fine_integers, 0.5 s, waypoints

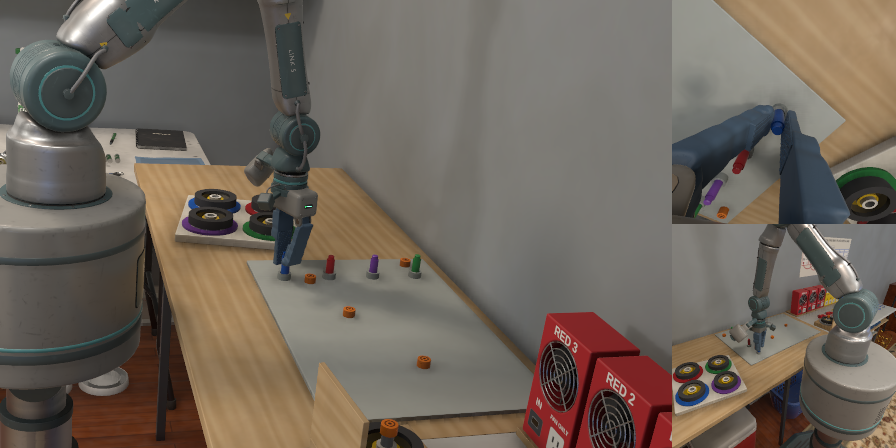R 445 120 47, 1 0 -100, -40 92 0, 14. Base. Camera 40 -1373 676, 30 89 -33, 95 -28 11
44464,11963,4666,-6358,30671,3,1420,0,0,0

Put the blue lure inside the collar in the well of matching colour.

43324,17499,9660,-6352,30683,5,0,0,1,0
